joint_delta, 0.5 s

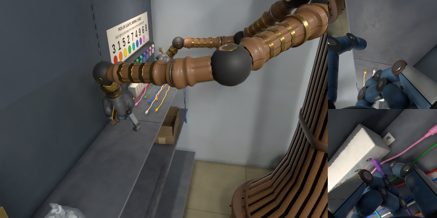R joints 55 50 -77 82 35 -59 -157, 887 -382 1025, 60 1 -80, -80 -2 -60, 0, tips 0 27 137, 10 4 178, 0 -23 93, -11 3 178. L joints 51 77 -93 66 102 -76 -111, 795 376 1105, 1 -40 -92, 53 78 -33, 0, tips 0 -28 136, 54 0 179, 0 22 88, -55 0 179. Torso joints 552. Base. Camera 398 1190 1641, 24 -84 -48, -97 -24 -5

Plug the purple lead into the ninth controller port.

R493503503491501506500500t500507487i492495496m500501511r512494493 L498500500497500500499500t500496491i500500500m500500504r500500500 B500500500
